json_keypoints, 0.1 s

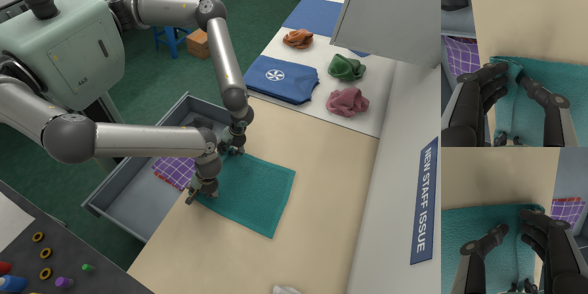R 566 -82 808, -20 2 -98, -98 0 20, 17, tips 0 -18 145, 23 17 147, 0 16 147, -23 17 147. L 564 120 809, -21 -2 -98, 98 0 -21, 19, tips 0 19 145, 23 -18 147, 0 -18 147, -23 -18 147. Base. Camera 833 -357 1592, -32 49 -81, 87 49 -4
{"right": {"points": [590.8, -85.2, 925.5, 584.3, -82.4, 804.3, 548.4, -82.5, 811.8], "thumb": [0.0, -17.9, 145.2], "index": [23.0, 16.5, 146.9], "middle": [0.0, 16.4, 146.8], "ring": [-23.0, 17.1, 146.8]}, "left": {"points": [589.4, 121.7, 926.2, 583.2, 119.5, 804.8, 544.7, 119.6, 813.2], "thumb": [0.0, 19.1, 145.2], "index": [23.0, -18.2, 146.7], "middle": [0.0, -17.9, 146.6], "ring": [-23.0, -17.6, 146.5]}, "base": [0.0, 0.0, 0.000]}

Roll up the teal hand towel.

{"right": {"points": [589.3, -85.0, 926.4, 590.4, -82.3, 804.4, 547.3, -82.0, 811.9], "thumb": [0.0, -21.9, 145.2], "index": [23.0, 20.5, 146.9], "middle": [0.0, 20.4, 146.8], "ring": [-23.0, 20.0, 146.8]}, "left": {"points": [588.0, 121.8, 928.1, 588.3, 119.6, 806.1, 544.6, 119.7, 814.0], "thumb": [0.0, 22.4, 145.2], "index": [23.0, -20.4, 146.7], "middle": [0.0, -20.0, 146.5], "ring": [-23.0, -19.7, 146.5]}}
